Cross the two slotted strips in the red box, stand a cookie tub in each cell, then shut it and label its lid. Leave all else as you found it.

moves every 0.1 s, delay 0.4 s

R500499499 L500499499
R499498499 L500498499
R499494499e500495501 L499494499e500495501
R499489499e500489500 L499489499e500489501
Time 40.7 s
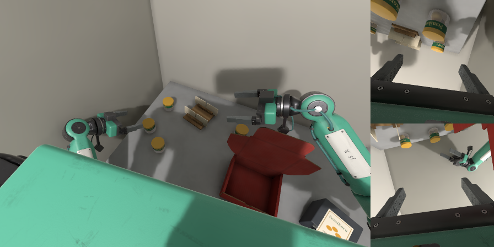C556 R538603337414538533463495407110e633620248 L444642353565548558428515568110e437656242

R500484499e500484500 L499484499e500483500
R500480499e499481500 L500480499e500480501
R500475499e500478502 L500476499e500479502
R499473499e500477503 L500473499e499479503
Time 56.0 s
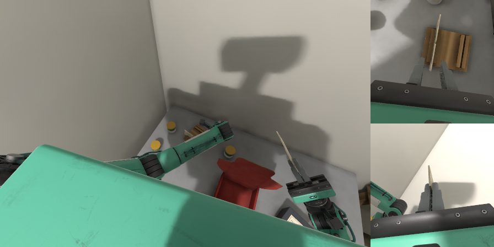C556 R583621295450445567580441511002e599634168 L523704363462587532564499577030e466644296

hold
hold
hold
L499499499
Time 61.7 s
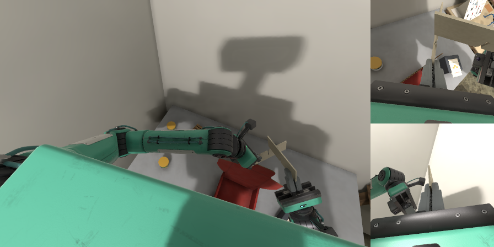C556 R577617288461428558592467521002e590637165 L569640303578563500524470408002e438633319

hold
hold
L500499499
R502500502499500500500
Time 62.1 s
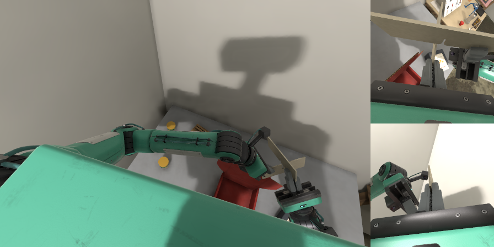C556 R576617288461428558592467521002e589637165 L574637293579560487510467406002e444632320

R505502506498502501500
R505503507498502502500
R502501503499502501500
R500501499
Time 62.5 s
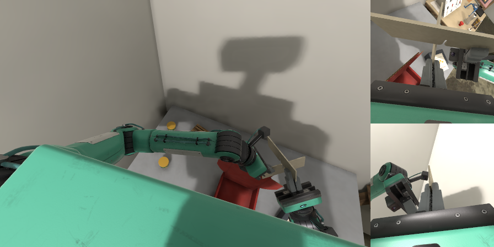C556 R577617288461428558592467521002e590637165 L574637293579560487510467406002e445632320

R501504497 L498499499
R502508496
R503510496
R504511495
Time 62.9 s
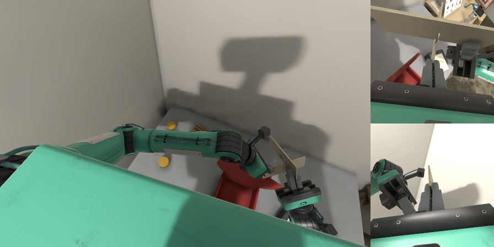C556 R579618290464429560593469519002e589638166 L574637293579560487510467406002e445632320

R504512495
R505515494
R506518493
R507519492
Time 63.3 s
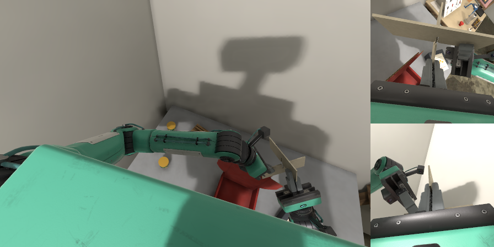C556 R580622289464429560593469519002e589637166 L574637293579560487510467406002e445632320

R506517493
R504513495
hold
hold
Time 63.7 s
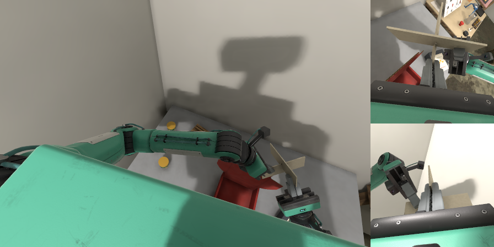C556 R583629286464429560593469519002e589637166 L574638293579560487510467406002e445632320

R498499499
hold
R499500499500498499500
R501502498502496498500
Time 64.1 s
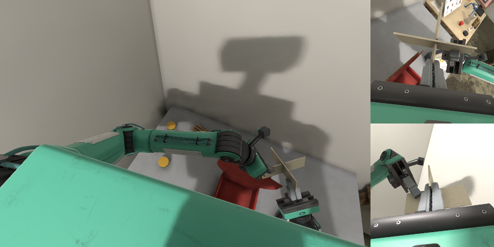C556 R585633285464429561593469519002e589638166 L574637293579560487510467406002e445632320

R501503498503497498524
hold
R499500499500499500500
hold
hold
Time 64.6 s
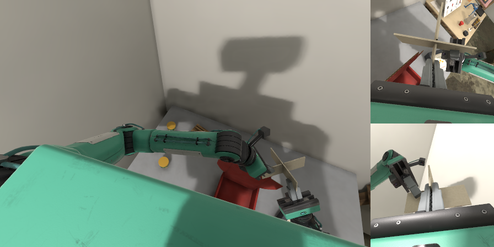C556 R586634285461428558592467521002e591638168 L574637293579560487510467406002e445632320

hold
hold
hold
R501504495
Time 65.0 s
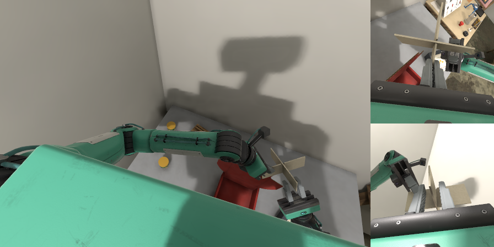C556 R586635284460428557592467522026e592638168 L574637293579560487510467406002e445632320

R506512488
R510519483
R511521482e497500498
R508516486e497501499
R502507493e499500500
R499501498
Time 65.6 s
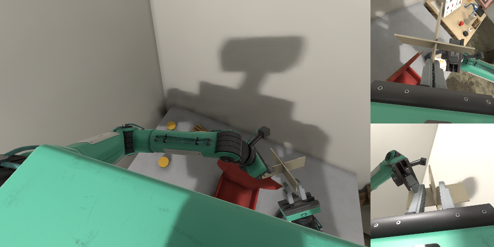C556 R587637282460428557592467522026e592638168 L574637293579560487510467406002e445632320

hold
hold
B497498497
B489492486
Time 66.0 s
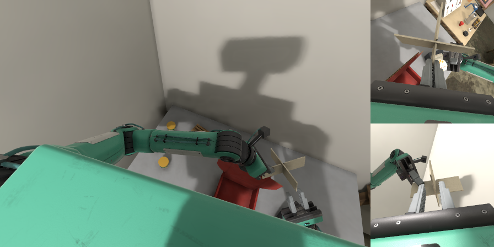C556 R591644277461428557592467522026e591637167 L574637293579560487510467406002e445632320

B478484472
B466476458
B456470447
B450467440
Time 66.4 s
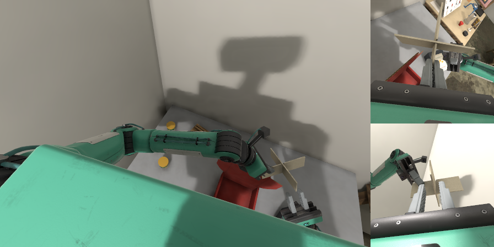C556 R591644277460428557592467522026e592637167 L574638293579560487510466406002e444632320

B448466437
B449466438
B454469444
B462474453
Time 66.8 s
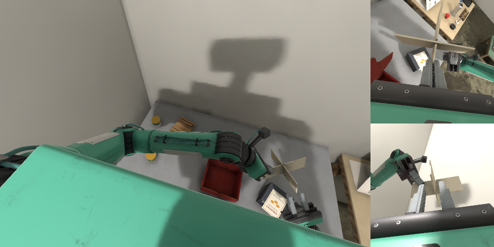C556 R590644276460428557592467522026e591637171 L574637292579560487510467406002e441632321

B472481465
B485489480
hold
hold
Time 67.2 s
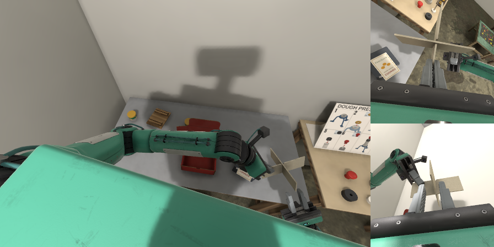C556 R590644278461428557592467522026e591637173 L573637294579560487510467406002e441632323

hold
hold
hold
hold
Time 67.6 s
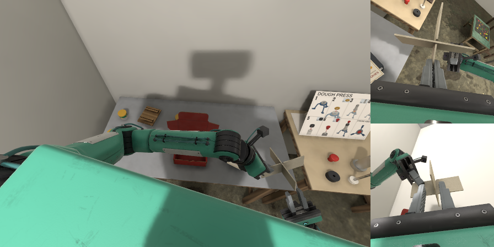C556 R590644278460428557592467522026e591638169 L573637294579560487510467406002e444632322

hold
hold
hold
hold
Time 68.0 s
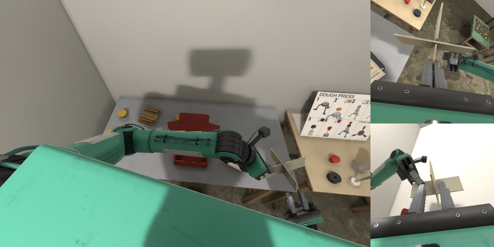C556 R591644277461428557592467522026e591637167 L574637293579560487510467406002e445632320

R514496518496509502508 L484514509501496501500
R529494538491517504500 L469529519502492502500
R534493548488521505500 L460536525503488503500
R532495549487521505500 L460535526504486504500
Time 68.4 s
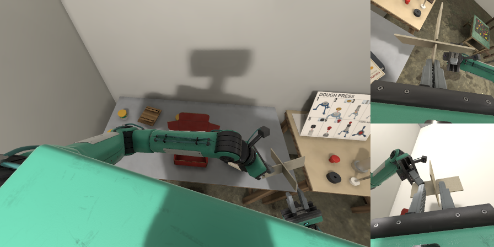C556 R591644277460428557592467522026e592637167 L574638293579560487510467406002e445632320

R532497550486519505500 L461536526504483505500
R530501551485518505500 L462536526504480506500
R526504552484516505500 L462536526504478507500
R522505553482515506500 L460536526503477508500
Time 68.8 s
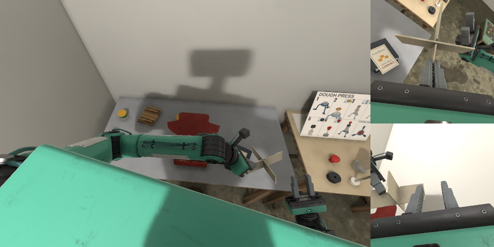C556 R602642293479435573597474504034e588640170 L562649302578563499523470407002e432635316

R518508554480513505500 L459536526502475509500e484510472
R513510554479511504500 L458536526501474510500
R508513554477510503500 L458535526500473510500
R503516555475508502500 L458536525499471511500
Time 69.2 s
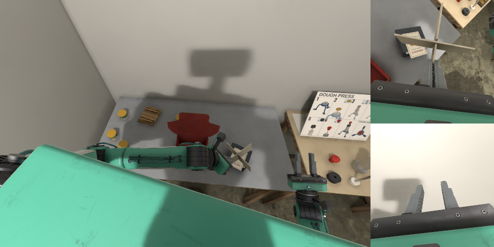C556 R614643315503452587597480486034e584646179 L546665313568569523551478417002e419640305

R495519553473505501500 L459535523497471510500
R489521551471503500500 L459535521495470510500e507509483
R483522545470500498500 L460533520494470509500e510507488
R478524540470497497500 L464530517494472508500
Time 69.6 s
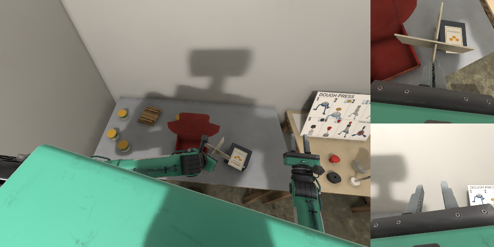C556 R620648338519481596595480477034e584651193 L529680324545577545580488441002e413645293

R475526531470494496500 L477519510496483505500
R472527522470491495500 L491506502
R471526513471488494500 L498499499500499500500
R468524508472485495500
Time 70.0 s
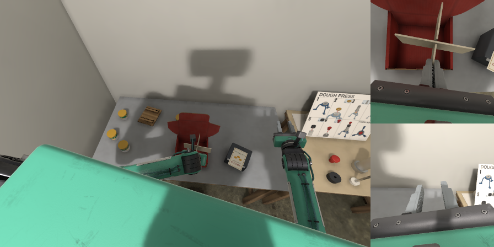C556 R614657359521520596594471486034e592652211 L512695334512585552598497481002e415648285

R466521505475482496500
R463517503477480497500
R461514500478477498500
R459509498480475499500
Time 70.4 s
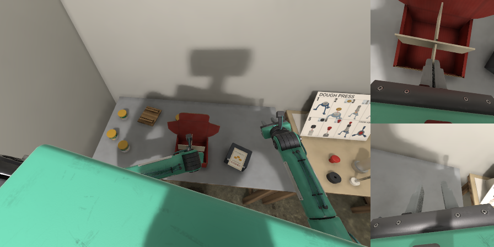C556 R602668368511557582592463513034e608644228 L508698335504586550600500491002e417649282

R459505497483474501500e499487535
R457501497486473502500
R457497497488472504500
R457494496489471505500
